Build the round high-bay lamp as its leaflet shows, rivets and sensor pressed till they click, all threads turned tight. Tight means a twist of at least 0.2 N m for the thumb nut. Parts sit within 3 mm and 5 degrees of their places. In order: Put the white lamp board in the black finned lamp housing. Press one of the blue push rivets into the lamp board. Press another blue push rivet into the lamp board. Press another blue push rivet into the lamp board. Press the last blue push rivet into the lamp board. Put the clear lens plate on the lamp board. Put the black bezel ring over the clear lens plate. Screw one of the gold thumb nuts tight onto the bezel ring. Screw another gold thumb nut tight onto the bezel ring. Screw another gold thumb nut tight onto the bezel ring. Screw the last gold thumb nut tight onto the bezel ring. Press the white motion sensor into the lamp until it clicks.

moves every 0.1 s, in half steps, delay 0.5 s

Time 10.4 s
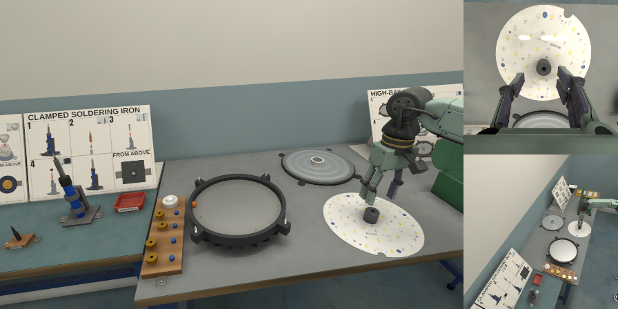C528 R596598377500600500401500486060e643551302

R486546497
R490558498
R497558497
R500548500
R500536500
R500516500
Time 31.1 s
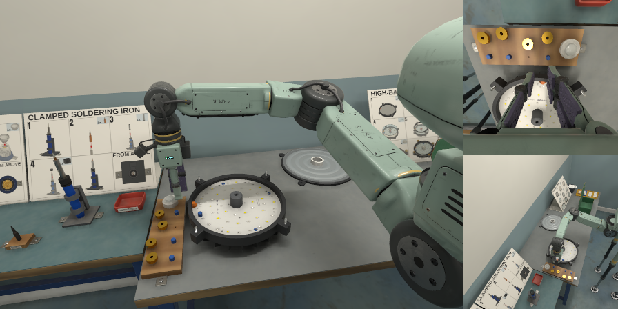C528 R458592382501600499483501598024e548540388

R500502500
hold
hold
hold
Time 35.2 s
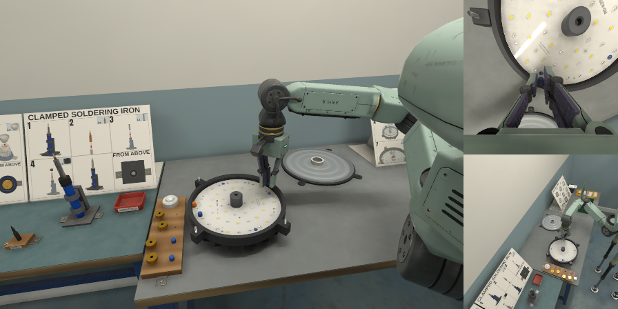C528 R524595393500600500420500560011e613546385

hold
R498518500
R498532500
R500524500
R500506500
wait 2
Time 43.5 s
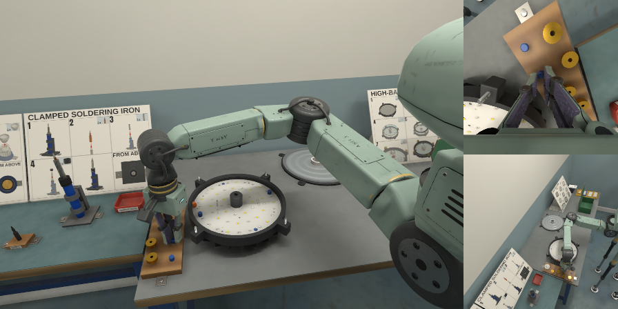C528 R459611360500600500406500535011e545548390

R566428501500486500500
R603466499500486498500
R625490501499484498500
R627498501499484498500
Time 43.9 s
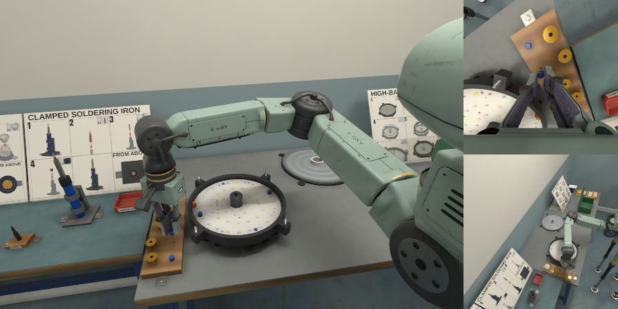C528 R460601360500600500406500534011e545545389

R623502500499486498500
R617504499499488498500
R601514499499488498500
R580524500499490498500
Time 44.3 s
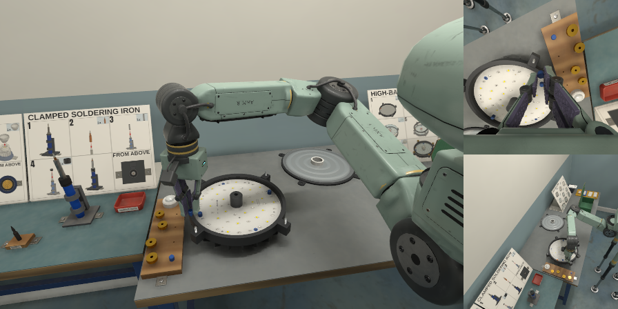C528 R476588360499600501403499524011e558538390

R548532499
R521536499500498498500
R506524499
hold
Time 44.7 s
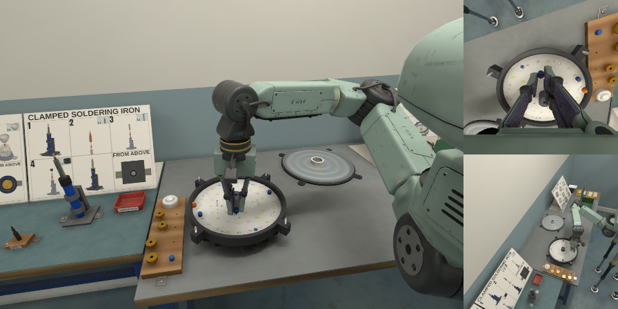C528 R500588360499600500401499514011e584540392

hold
hold
hold
hold
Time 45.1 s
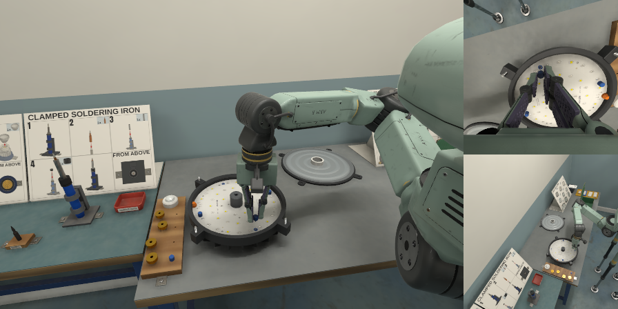C528 R511595360500600500400500510011e595546391

hold
R500518500
R500532498
R500522498
hold
R500500500
hold
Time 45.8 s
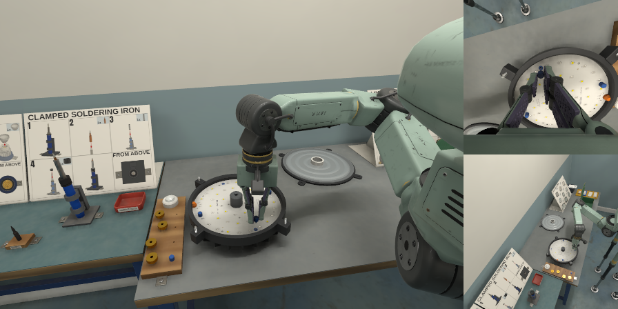C528 R511596360500600500400500510011e596546392

hold
R500502500
R500504500
R500508500
R500510500
R500510500
R500506500
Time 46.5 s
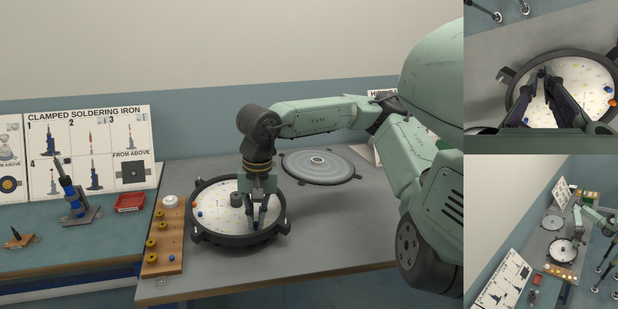C528 R512599360500600500400500510011e596548392

hold
hold
R500506500
R500512500
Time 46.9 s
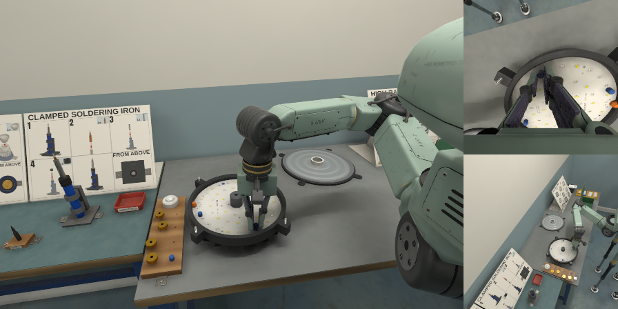C528 R512601360500600500400500510011e596549392

R500516500
R500520500
R500520500
hold
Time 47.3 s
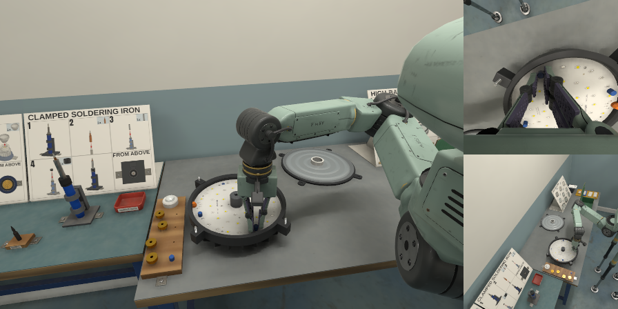C528 R512602360500600500400500510011e596549392

hold
hold
R500504500
R500498500
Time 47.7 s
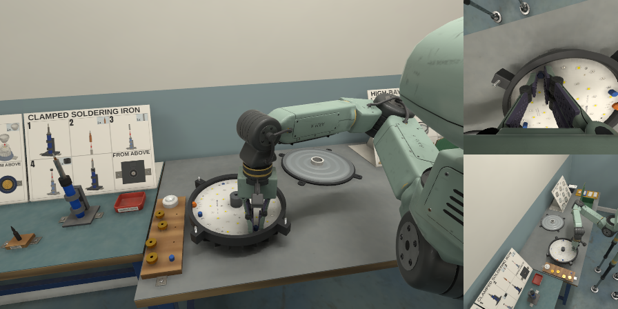C528 R512603360499600500400499510011e596550392

R500496500
hold
hold
R500500500
hold
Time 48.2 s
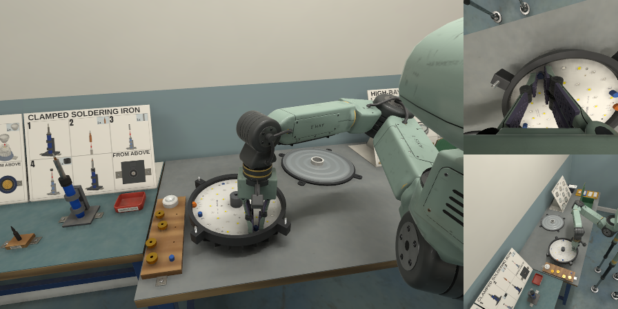C528 R511603360500600500400500510011e596550392

hold
hold
R500500500500500500510
R500500500500500500506
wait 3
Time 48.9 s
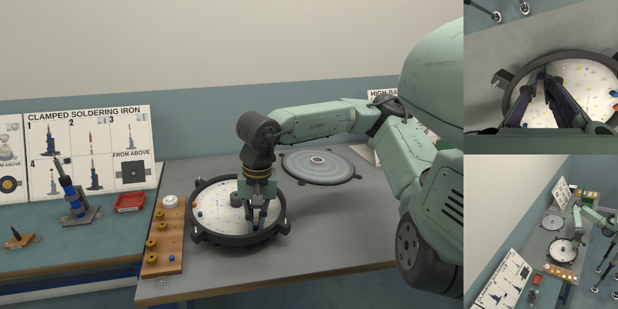C528 R511603360500600500400500510011e596550392

hold
R500468500500498500500
R492438498500496500507
R458442486500490500500
R418460475498482500500
R395482467500480498500
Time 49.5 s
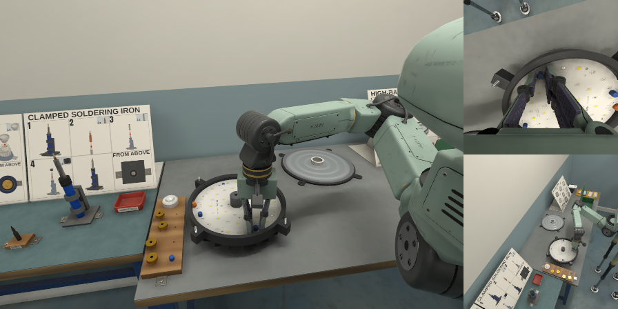C528 R511603360500600500400500510017e596550392

R387494463500480500500
R387498463500480502500
R385502463500478502500
R387508463501478502500
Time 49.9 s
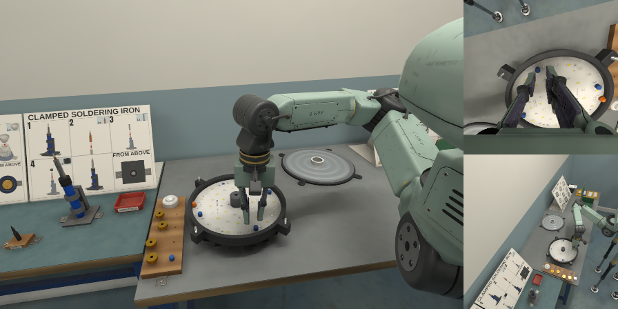C528 R508594359499600500400499506022e591545392

R401518468501480502500
R431538480501484502500
R462558489500486502500
R484556496500492502500
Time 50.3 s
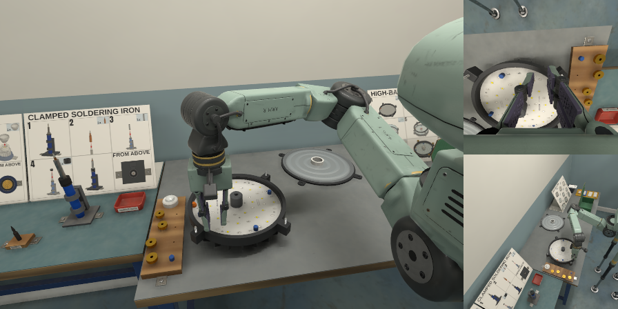C528 R484591351500600500400500491024e564541392

R494544499
R500522500
R500506500
hold
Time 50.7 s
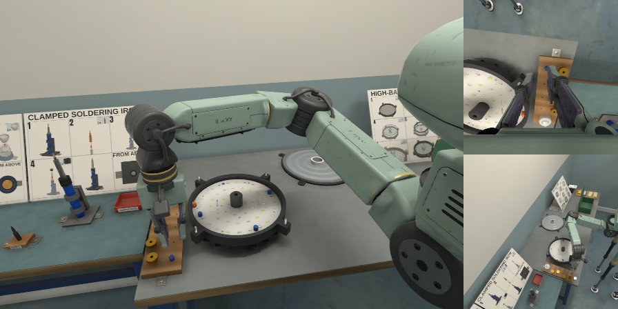C528 R464595344501600500403501476024e542543387

hold
hold
R498516500
R496532499
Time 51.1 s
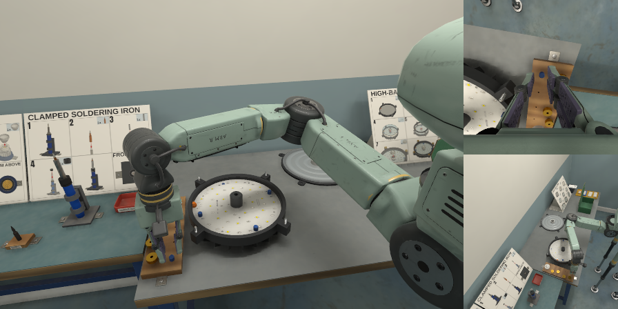C528 R461604344500600500404500473024e540548388

R496534501
R500526500
R500514500
hold
hold
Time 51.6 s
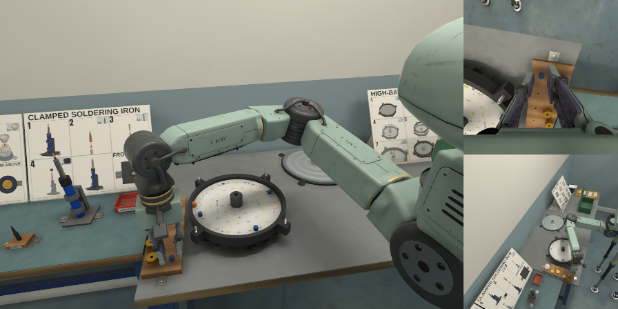C528 R461607344500600500404500473024e540548388

R502500500500500500476
hold
R500500500
hold
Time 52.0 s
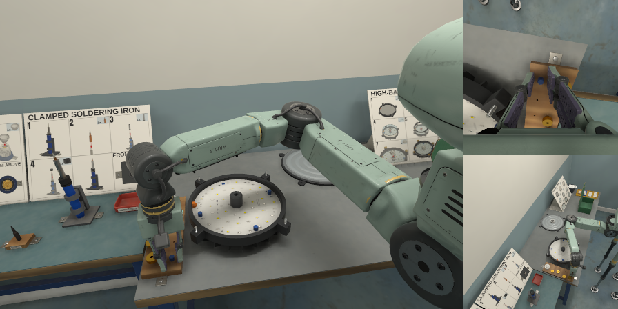C528 R461612344500600500404500473024e540551388

hold
hold
hold
hold
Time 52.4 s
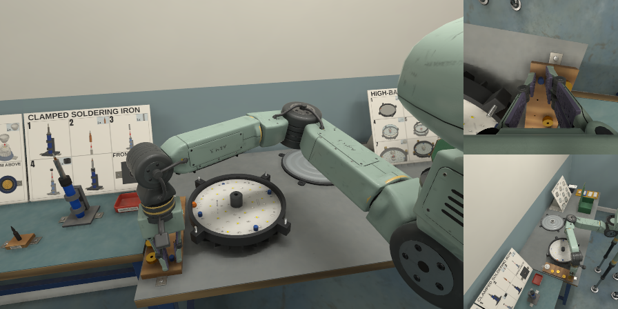C528 R461612344500600500404500473014e540551388

R500464500500496500500
R501428502500494500500
R507402516500486500500
R517396535500476500500
R533426569500472500500
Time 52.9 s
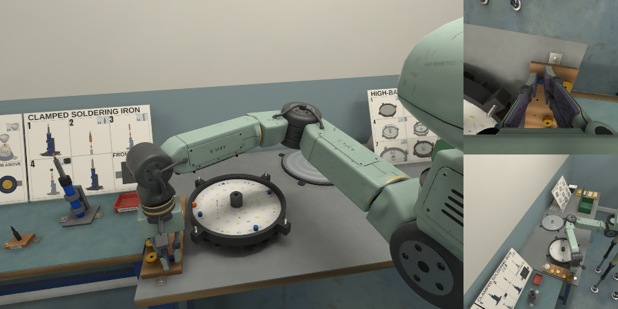C528 R461612344500600500404500473011e540551388

R548468600500472498500
R555494616500472498500
R557500618500472498500
R557500618500472498500e580496510
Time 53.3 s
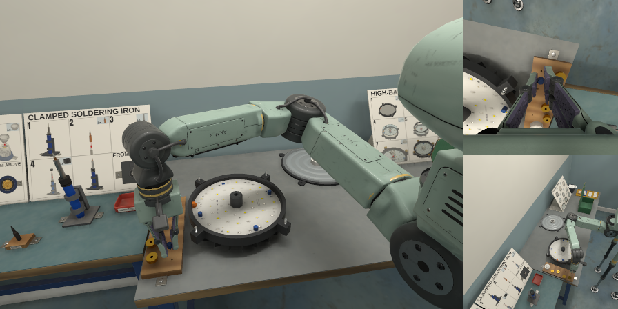C528 R461598345500600500405500467011e541545388

R557500618500474500500e575490505
R555500616502474500500
R552504611502474500500
R547512597502476499500
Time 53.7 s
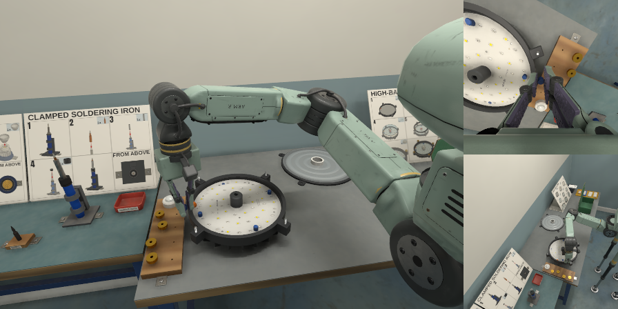C528 R471588365499600500415499448011e556545392

R536522574502480499500
R521532544502488500500
R509536523
R503524507
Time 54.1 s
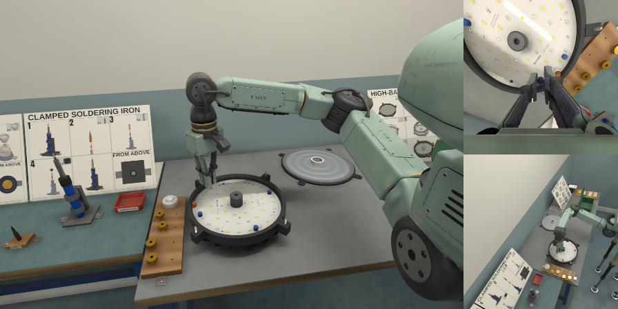C528 R483588390499600499427499432011e572545394

hold
hold
hold
hold
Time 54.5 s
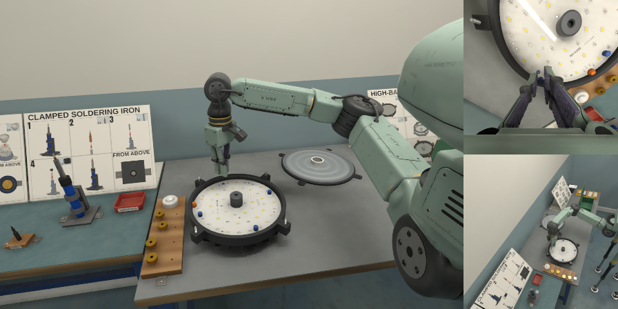C528 R491592407500600500437500422011e579550395

hold
hold
R500516500
R500530500
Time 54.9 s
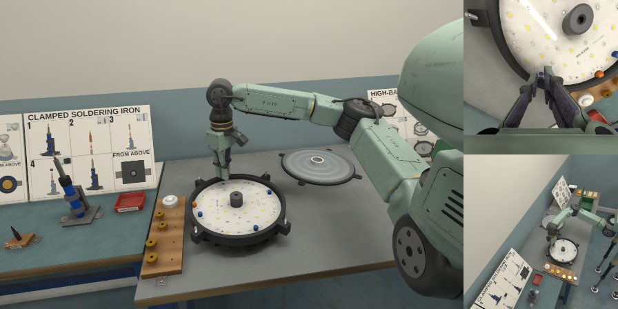C528 R491595408500600500438500422011e579551395

R500526500
hold
hold
hold
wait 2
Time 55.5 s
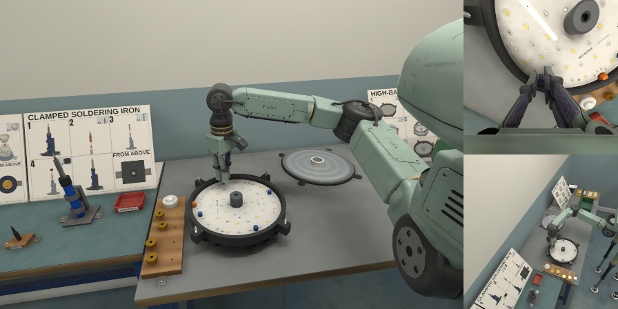C528 R491599408500600500438500422011e580553396

R500502500
R500508500
R500512500
R500510500
R500506500
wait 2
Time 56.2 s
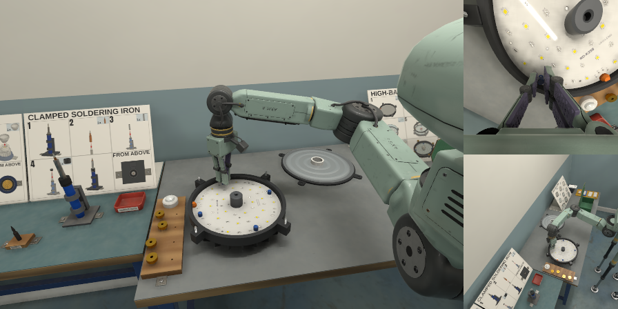C528 R491600408500600500438500422011e580554396

R500506500
R500512500
R500516500
R500520500
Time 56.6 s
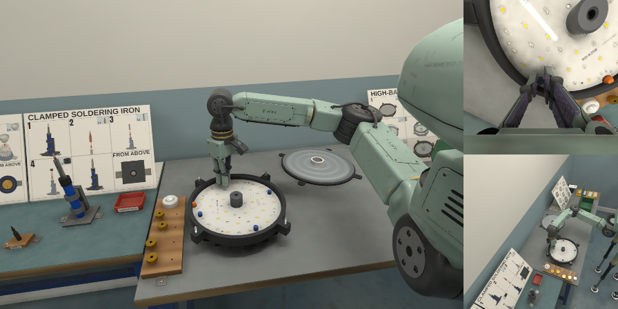C528 R491602408500600500438500422011e580555396

R500522500
hold
hold
R500508500
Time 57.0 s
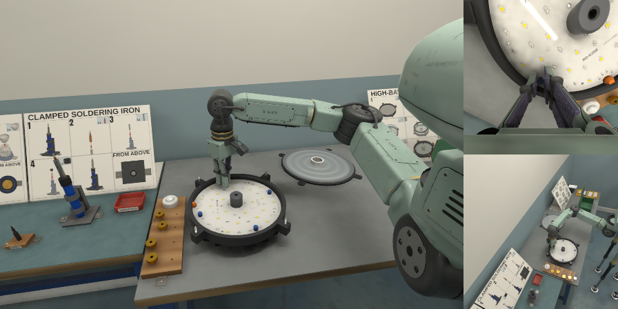C528 R491602408499600501438500422011e580555396

R500498500
R500496500
hold
hold
R500500500
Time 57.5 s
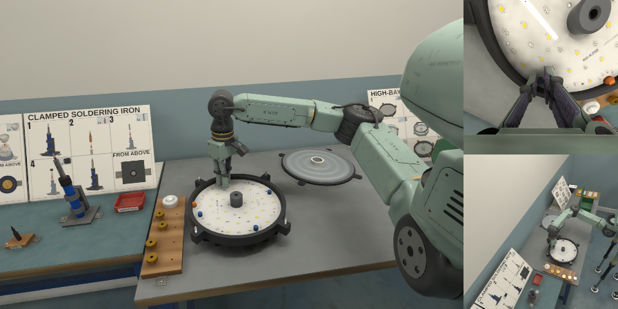C528 R491603408499600501438500422011e580555396

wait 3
R500500500500500500510
R500500500500500500506
hold
hold
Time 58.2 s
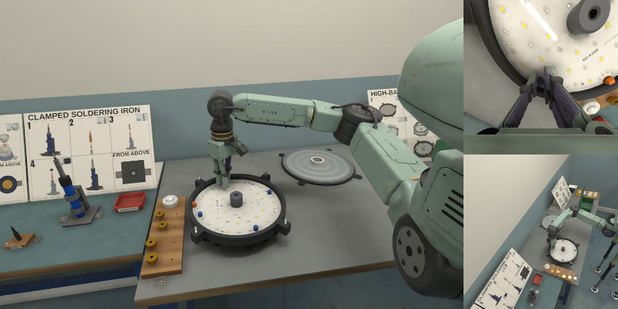C528 R491603408499600500438500422011e580555396

hold
hold
R502464500
R511432505500504500540
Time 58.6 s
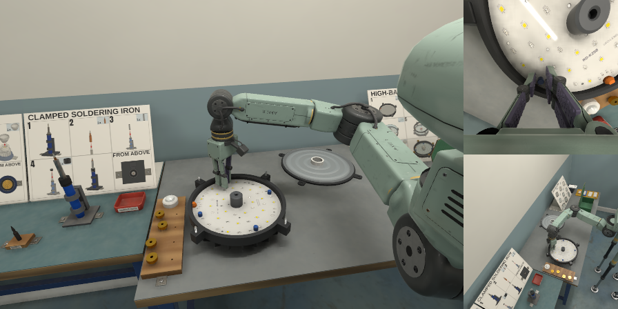C528 R491603408499600500438500422017e580555396

R546434523500514500540
R584460544498522500540e570458482
R608482556498526500540e588464475
R614494558500528498539
R612500555500526498500
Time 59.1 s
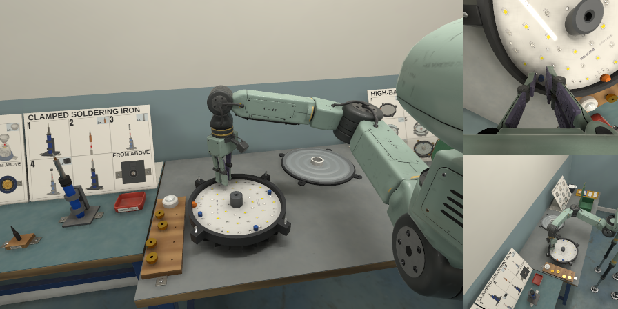C528 R492597408499600500437500422017e580554396

R610500555500526500500
R612500557500526500500
R612500557500526500500
R612502557500526498500
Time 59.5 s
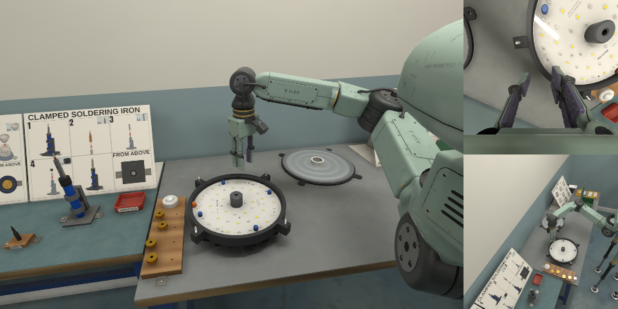C528 R510590418500600500425500434044e593545392

R612500557500526498500
R612500557500526498500
R612502557500526498500
R610506557500526500500
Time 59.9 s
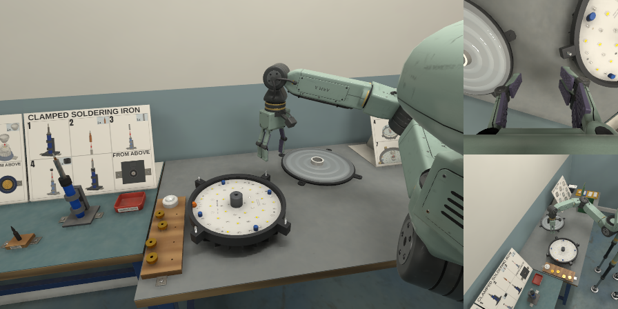C528 R535590430499600500414499450070e610547386

R603512551500524500500
R579532539500522498500
R553550527502518499500
R525552514502510499500
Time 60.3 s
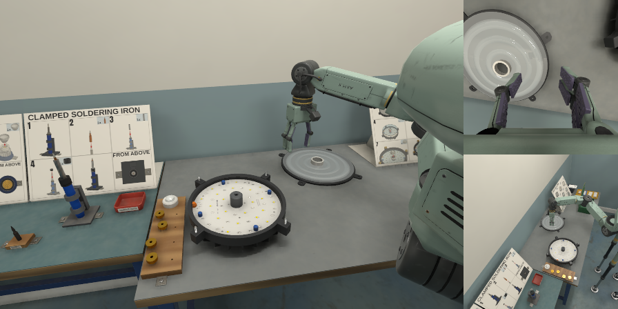C528 R559590443500600500405500468070e621548381

R509542506
R501524502
hold
R498500500500500500500
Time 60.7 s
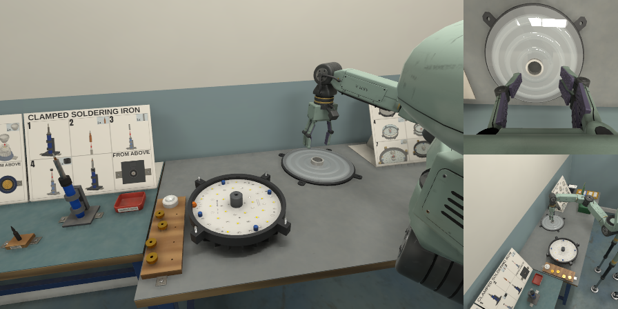C528 R579595452499600499401499485070e627550378

hold
hold
hold
R500522498
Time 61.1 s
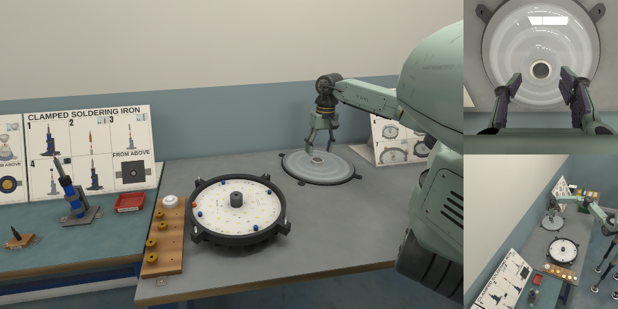C528 R582602454500600500401500488070e628554377

R500546498
R500550500
R500536500
R500518500
hold
R500500500
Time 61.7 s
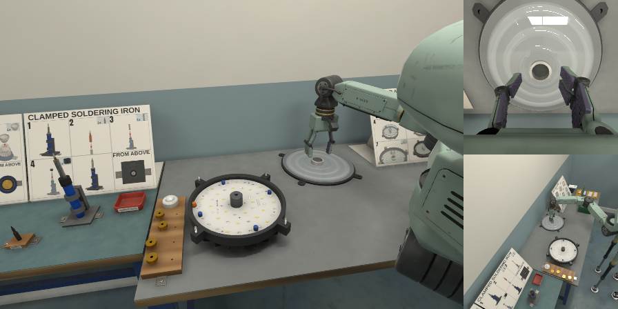C528 R582605454500600500401500488070e629555377

R500500500500500500466
hold
hold
hold
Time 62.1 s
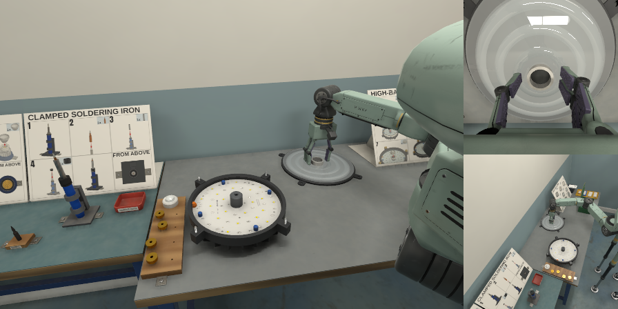C528 R582612454500600500401500488070e630559377

hold
hold
hold
hold
hold
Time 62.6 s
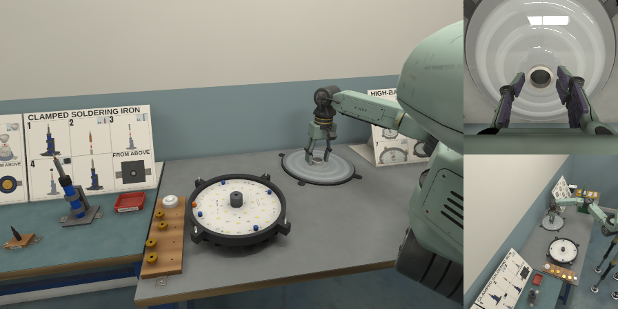C528 R582612454500600500401500488055e630559377

hold
R500476500
R499448498
R497412497500504500500
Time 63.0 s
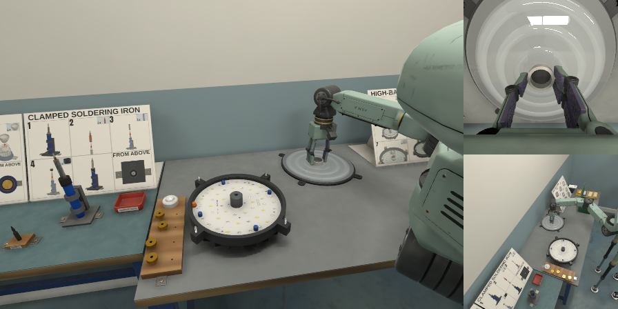C528 R582612454500600500401500488046e630559377

R490394491500508500500
R464404469500510500500
R433430443500512500500
R415464427500512500500
R406488420498512500500
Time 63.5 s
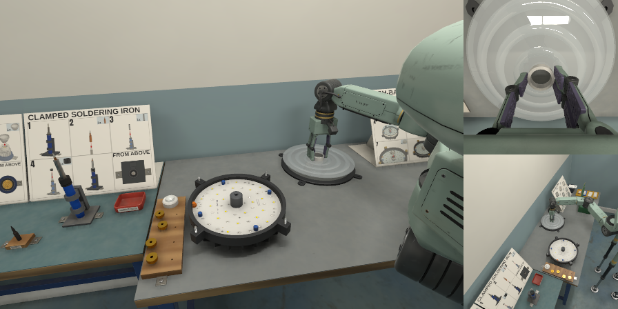C528 R581605453500600500401500488046e629557377

R403500416498512500500
R401500415498510501500
R402500417500510502500
R402500417500512502500
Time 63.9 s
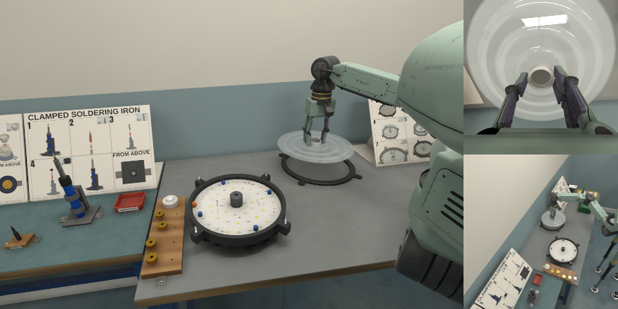C528 R571587445500600501400500497046e627546376

R401500415498512501500
R401500415498512501500
R402500417500512502500
R401500415500512500500e436468520
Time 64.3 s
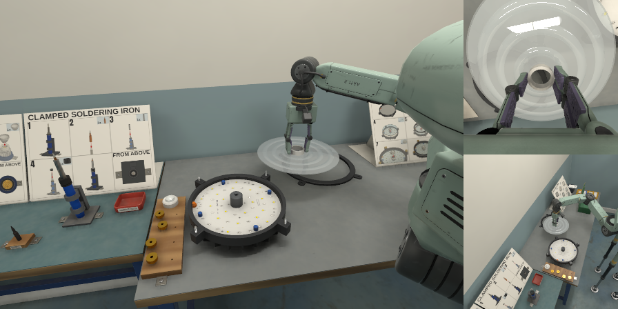C528 R553586429501600500400501504046e625543377

R404498418500512500500e429480524
R410500421498510501500e425506532
R419504432498508501500e430510529
R433508443500508502500
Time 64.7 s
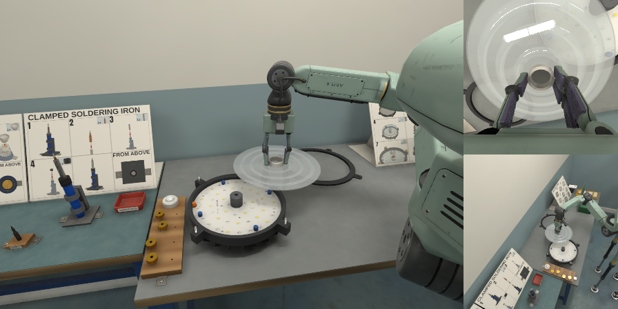C528 R529586408500600500401500515046e616539381

R454516460
R473520477
R488514491
hold
